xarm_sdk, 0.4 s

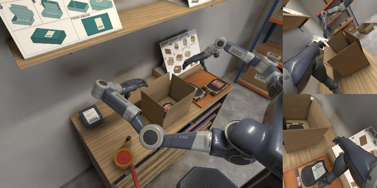R 572 -232 235, -6 6 -100, 77 64 -1, 96, tips 15 -29 113, 21 123 113, 4 123 115, -12 123 111, -29 119 90. L 587 270 284, 0 -37 -93, 0 93 -37, 96, tips 15 36 106, 21 -129 107, 4 -130 108, -12 -131 104, -31 -125 83. Base. Camera 74 647 932, 55 -45 -70, -63 -78 0
right.set_servo_cartesian([572.4, -232.4, 235.3, -179.5, -4.8, 129.9])
right.set_gripper_position(850)
right.move_thumb(14.8, -29.0, 113.1)
right.move_index(21.2, 122.9, 113.4)
right.move_middle(4.2, 123.2, 114.6)
right.move_ring(-12.4, 123.3, 110.8)
right.move_little(-28.7, 119.2, 90.2)
left.set_servo_cartesian([587.0, 269.5, 283.5, -158.1, -0.1, 180.0])
left.set_gripper_position(850)
left.move_thumb(15.3, 36.1, 106.3)
left.move_index(21.3, -129.3, 106.7)
left.move_middle(4.4, -130.5, 107.9)
left.move_ring(-12.1, -130.7, 104.3)
left.move_little(-30.6, -124.8, 83.4)
base.move(0.0, 0.0, 0.0)

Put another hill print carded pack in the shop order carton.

right.set_servo_cartesian([563.3, -260.6, 166.0, -181.4, -2.8, 159.5])
right.move_thumb(13.9, -29.3, 112.5)
right.move_index(21.1, 123.7, 113.2)
right.move_middle(4.2, 123.2, 114.5)
right.move_ring(-12.4, 123.5, 110.7)
right.move_little(-28.5, 119.4, 90.0)
left.set_servo_cartesian([587.1, 269.6, 283.1, -158.1, -0.1, 180.0])
left.move_thumb(15.2, 36.0, 106.3)
left.move_index(21.3, -129.3, 106.6)
left.move_middle(4.3, -130.9, 107.9)
left.move_ring(-12.8, -131.6, 104.5)
left.move_little(-30.9, -124.9, 83.4)
base.move(-0.1, -0.1, 0.0)
